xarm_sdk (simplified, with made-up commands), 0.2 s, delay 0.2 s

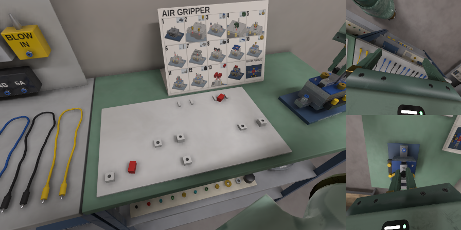R 307 -680 1028, 2 1 -100, 99 12 2, 14. L 268 411 1123, 0 0 -100, 0 100 0, 110. Base. Head -29 49. Camera 156 -38 1319, 58 -32 -75, -48 -88 0
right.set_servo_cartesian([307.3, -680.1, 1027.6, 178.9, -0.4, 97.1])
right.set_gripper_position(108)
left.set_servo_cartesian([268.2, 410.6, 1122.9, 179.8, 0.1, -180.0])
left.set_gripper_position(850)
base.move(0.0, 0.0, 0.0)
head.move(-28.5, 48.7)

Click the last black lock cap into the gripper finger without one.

right.set_servo_cartesian([307.7, -680.0, 1003.6, 178.8, -0.4, 97.1])
right.set_gripper_position(1)
left.set_servo_cartesian([268.1, 410.7, 1122.9, 179.8, 0.1, -180.0])
base.move(0.0, 0.1, 0.0)
